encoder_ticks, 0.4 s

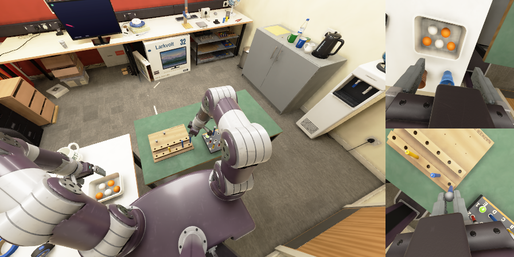R joints 10 11 72 75 53 19 -109, 433 -192 950, 22 23 -95, 75 -66 1, 17. L joints 33 31 23 106 0 20 -33, 360 384 990, 0 0 -100, 0 -100 0, 94. Torso joints 835. Base. Camera 8 -26 1698, 51 -21 -83, -38 -92 0
2159,2174,2865,2897,2651,2269,813,17,2424,2406,2310,3250,2048,2274,1671,94,835,0,0,2048

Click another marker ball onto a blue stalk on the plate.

2312,2142,2791,2953,2517,2354,807,0,2424,2407,2310,3250,2048,2274,1672,94,835,0,0,2048
